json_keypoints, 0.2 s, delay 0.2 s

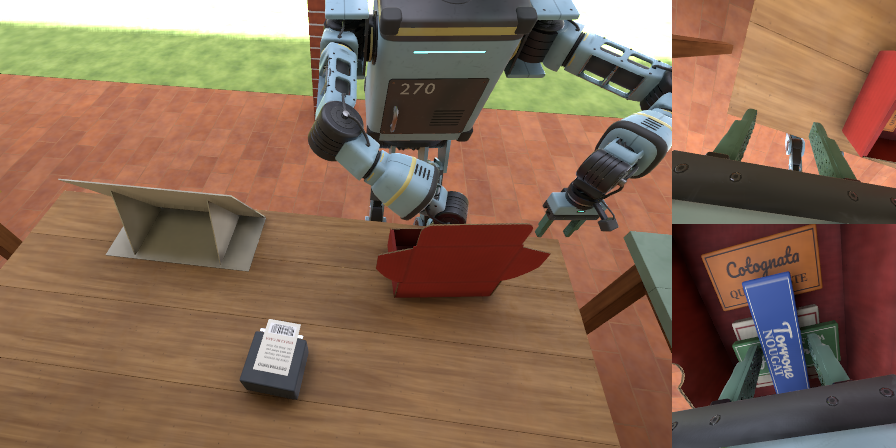R 479 -21 44, 0 0 -100, 100 1 0, 53. L 448 273 136, 0 -1 -100, 1 -100 1, 61. Base. Camera 990 -275 867, -62 0 -79, 1 100 0
{"right": {"points": [479.0, -20.7, 163.6, 442.4, -21.1, 43.5, 515.8, -20.2, 43.6]}, "left": {"points": [448.2, 274.1, 256.0, 448.7, 232.2, 136.5, 448.1, 313.3, 135.6]}, "base": [0.0, 0.0, 0.000]}

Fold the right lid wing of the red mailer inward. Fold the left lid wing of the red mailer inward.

{"right": {"points": [478.6, -20.3, 186.8, 433.5, -20.8, 66.7, 524.0, -19.7, 66.9]}, "left": {"points": [448.6, 275.1, 260.8, 451.0, 225.9, 142.5, 455.1, 315.9, 139.5]}, "base": [0.1, 0.1, 0.000]}
